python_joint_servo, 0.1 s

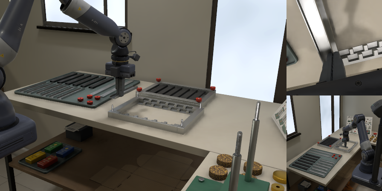R joints 35 37 85 0 58 -35, 441 -262 84, -1 1 -100, 1 -100 -1, 1. Torso joints 511. Base. Camera -505 -889 445, 83 46 -31, 49 -87 1
arm.servo_j([0.603, 0.654, 1.484, -0.002, 1.017, -0.613])
arm.gripper.move(0.001)
torso.move(0.511)
base.move(0.000, 0.000, 0.000)

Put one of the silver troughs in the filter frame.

arm.servo_j([0.651, 0.687, 1.441, -0.004, 1.021, -0.657])
arm.gripper.move(0.000)
